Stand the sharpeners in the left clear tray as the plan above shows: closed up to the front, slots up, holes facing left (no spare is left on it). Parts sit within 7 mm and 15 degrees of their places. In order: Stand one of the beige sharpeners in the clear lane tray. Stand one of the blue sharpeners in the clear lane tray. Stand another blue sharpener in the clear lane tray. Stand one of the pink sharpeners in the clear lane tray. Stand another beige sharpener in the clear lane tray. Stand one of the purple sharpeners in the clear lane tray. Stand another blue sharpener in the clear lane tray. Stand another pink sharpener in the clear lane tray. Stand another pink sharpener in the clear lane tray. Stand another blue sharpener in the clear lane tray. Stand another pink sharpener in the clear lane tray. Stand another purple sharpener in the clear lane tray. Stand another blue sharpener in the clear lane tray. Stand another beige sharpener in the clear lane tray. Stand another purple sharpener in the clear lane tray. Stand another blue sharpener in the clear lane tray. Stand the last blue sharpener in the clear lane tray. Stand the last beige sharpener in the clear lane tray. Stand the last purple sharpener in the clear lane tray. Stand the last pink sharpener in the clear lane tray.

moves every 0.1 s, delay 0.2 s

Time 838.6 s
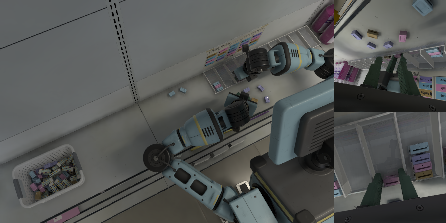C570 R583787394492599515588500547030e663746391 L581767363534573559410508542032e495747297

R510476494498497499500e507484500
R521487489496494497500e518486502
R537499482494489495500e531489503
R548506476492486494500e541493503
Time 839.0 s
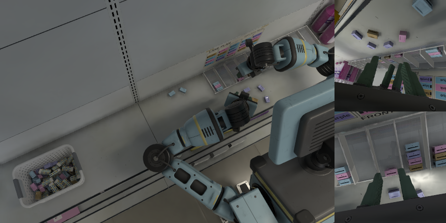C570 R584776393492599514587500549030e664740390 L581767363535573560410508542044e495747297

R543506477492487495500e535495501
R532507483493490496500
R516503491496494498500
R506502497
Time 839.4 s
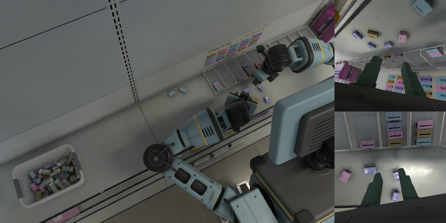C570 R601777384498600503577499563030e678737391 L581767363535573559410508542044e495747297

hold
hold
R499506500
R500513500
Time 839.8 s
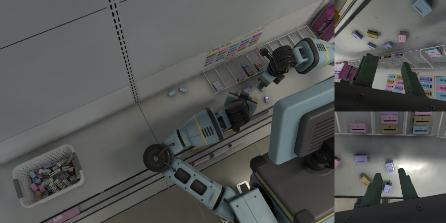C570 R606778382499600500574501567030e682737391 L581767363534573559410508542044e495747297

R500519499
R500520500
R500517500
R500511500
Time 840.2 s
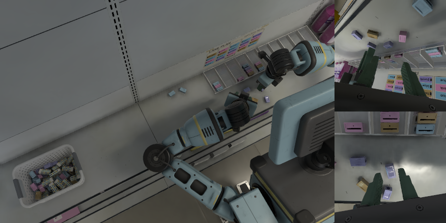C570 R606784382500600500574500567030e682740391 L581767363534573559410508542044e495747297

R500505500
R500502500
hold
hold
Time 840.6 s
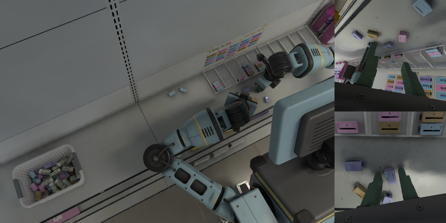C570 R606788382499600500574501567030e682743392 L581767363534573559410508542044e495747297

R500500500500500499483
hold
R500500500500500500500
R500500500500500500496
hold
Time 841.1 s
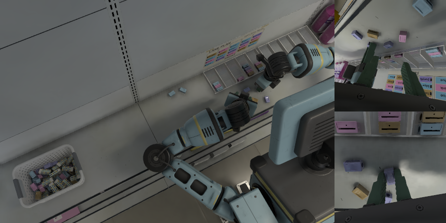C570 R606788382500600500574500567016e682743392 L581767363534573559410508542044e495747297

hold
R500499500
R500492500
R500484499500501501500
R498478499498506501500
R497476498496514501500
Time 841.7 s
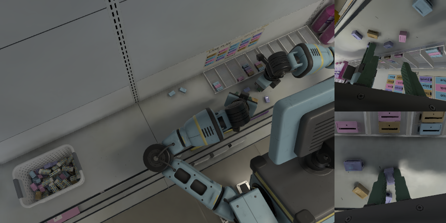C570 R606787382500600500574500567016e682742392 L581767363534573559410508542044e495747297

R494483496492528502500
R492491494488541503500e505499500
R491496493485547502500e507501500
R490497492483548500500e507503500
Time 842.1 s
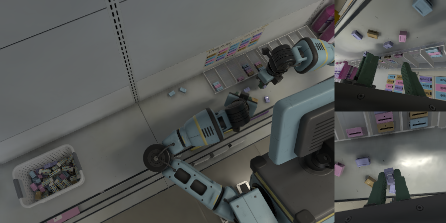C570 R604778381497600494587505549016e681739391 L581767363534573559410508542044e495747297

R490497492481548498500e506504500
R490498493480548495500e507504500 L500501500
R490497493479547493500
R490496493477546491500
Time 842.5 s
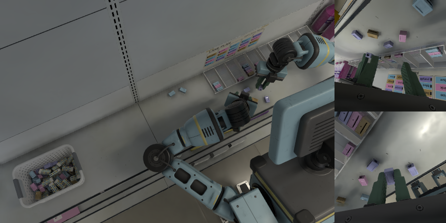C570 R600777377486596475597509479016e684740391 L581767363534573560410508542044e495747297

R490496493476545488500
R490496493475543486500
R490496493474542484500e503502500 L501500500500501500500
R491496493472540482500e506499499 L503500502502502500500
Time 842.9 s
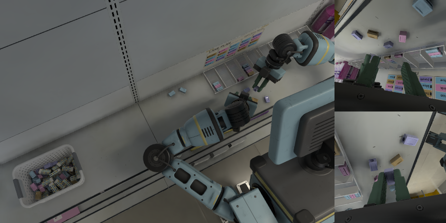C570 R596775374475587457561480423016e686742391 L581767363534573559410508542044e495747297

R491495494471538481500 L511498506507506501500
R491495494471535480500 L518498508511509501500
R493497495476528482500 L515500507509508501500
R494497497483520487500 L509499504506505501500
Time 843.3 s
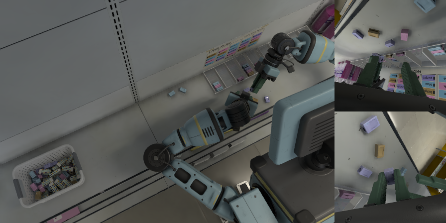C570 R592773372465574442501439421016e687742391 L583767364537570561412506547044e495747298

R497498498491510493500
L501500500
hold
R500500500500500500500
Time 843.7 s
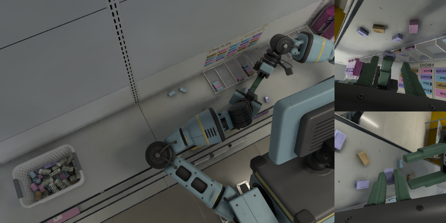C570 R589772370460564435466423445016e688743391 L588766366541564565416500554044e496749300

hold
L500500501
L503502503
L506504506
L509507511
L510509513
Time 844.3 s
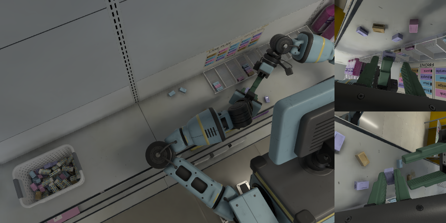C570 R589772370460564435466423446016e688743391 L588767366541564565416500554044e497750300

L508508511
L505506507
L502503504
hold
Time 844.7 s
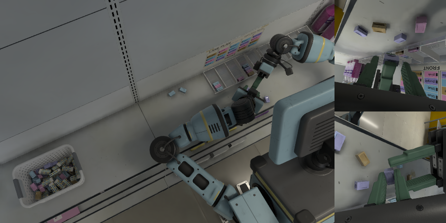C570 R590772370460564435466423446016e688743391 L592770371541564564416500554044e500752305

L500500500
hold
L500500500500500500481
hold
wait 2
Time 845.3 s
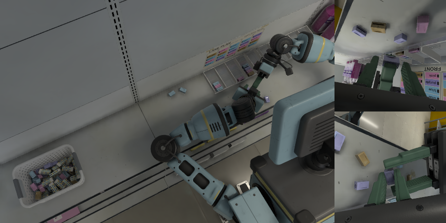C570 R589772370460564435466423446016e688743391 L592771372541564565416500554043e501752306

hold
L500500500500500500495
hold
hold
R500500500500500500515
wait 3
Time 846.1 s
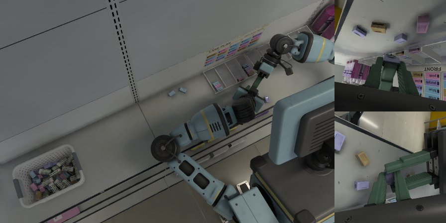C570 R589772370460564435466423446021e688743391 L592771372541564564416500554028e501752306

R502497503
R506492508
R510485516501499501500
R514479522502498502500
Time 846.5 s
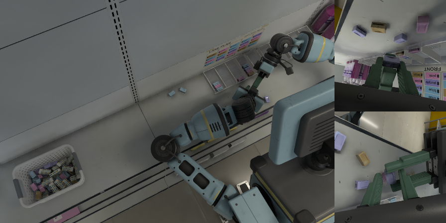C570 R590771371460564435466423446031e688743391 L592771372541564565416500554028e501752306

R516480521509492506500 L497501502496497499500
R516490514519483512500 L492503506490491499500
R515499508526475516500 L487506511484485498500
R514504505530469518500e509495498 L483508514478479498500
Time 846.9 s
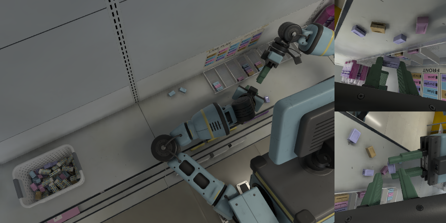C570 R596764379461568438476427436031e690740391 L591771373540567563414503551028e501752306

R514505504532465518500e508493498 L480508516476475499500
R514505503532462516500 L479507516476474500500
R514504503531460513500 L479508515478473501500
R514505503530459510500 L479508515480471503500
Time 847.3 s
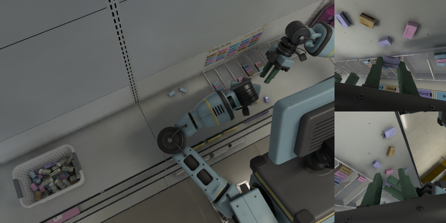C570 R602765381467583455529463411031e694738390 L584774379522584549403515518028e506747312

R514505504529458508500 L479507515481471505500
R514504504528457505500e503496499 L480506515483471506500
R514504504526456502500e503492498 L484505512487477506500e523489514
R515504504525455499500 L490503507493485504500e515491508
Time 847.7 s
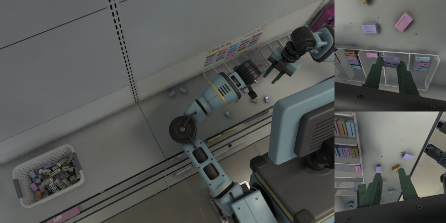C570 R608767383475594477579506439031e696737389 L575778386501597526404509473028e516742320

R514503504524454496500 L495500503497493502500
R514504503523454493500
R512502503519459492500
R510501503514469493500
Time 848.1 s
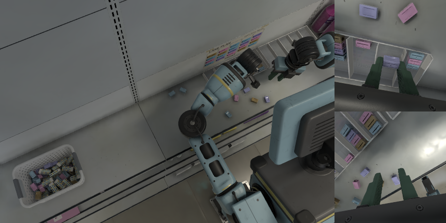C570 R614768384486599501599514507031e697734389 L571779388492598515411500454028e524738324

R506501502509481495500
R503501501504492497500
hold
hold
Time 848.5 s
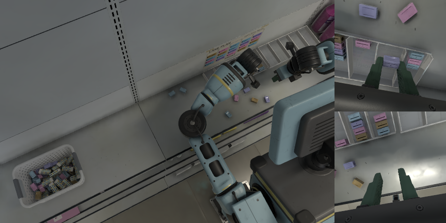C570 R618769385492598515589500546031e697734389 L571779389492598516411500454028e524738324

L500501500
L501503500
L501505500
L502507500
L502510499
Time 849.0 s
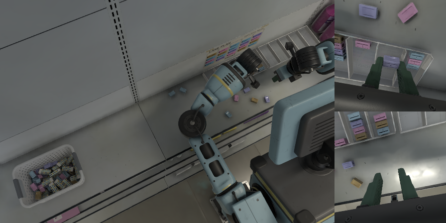C570 R618769385492599515589500546031e697734389 L571779389492598516411500454028e524738324

L501514499
L501516498
L501515498
L501511499
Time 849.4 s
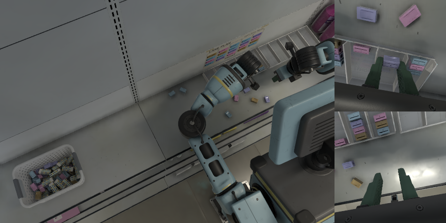C570 R618769385492599515589500546031e697734389 L572783388492598516411500454028e523740324

L500506500
hold
hold
L500500500
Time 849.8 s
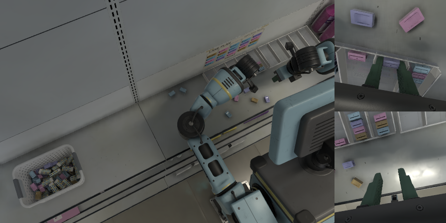C570 R618769385492599515589500546031e697734389 L572788388492598516411500454028e523743324

hold
hold
R500499500
L500500500500500500510
L500500501500500500503
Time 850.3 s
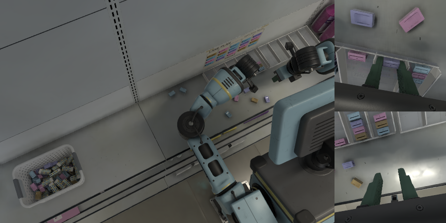C570 R618769385492599515589500546031e697734389 L572788388492598516411500454028e523743324

hold
L500500500
hold
hold
